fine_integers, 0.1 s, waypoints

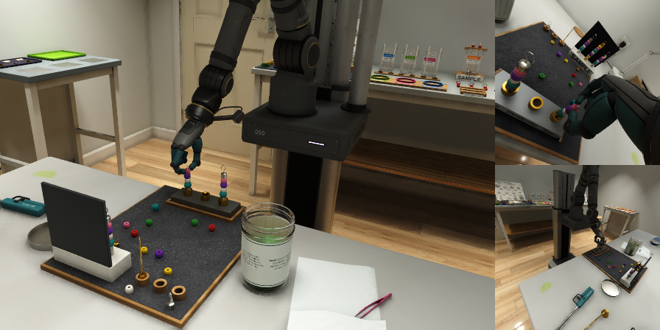R 445 -102 825, 5 -1 -100, 98 -18 5, 8, tips 15 24 90, 15 52 92, 5 36 58. Base. Camera 1128 350 1201, -84 -37 -40, -42 90 4
44517,-10190,82534,23811,19864,465,765,1474,2362,8984,1523,5157,9178,527,3618,5801,0,0,0

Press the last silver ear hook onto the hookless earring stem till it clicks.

44515,-10169,82568,23791,19885,520,917,1477,2341,8991,1475,5510,9174,527,3618,6051,9,-43,-8
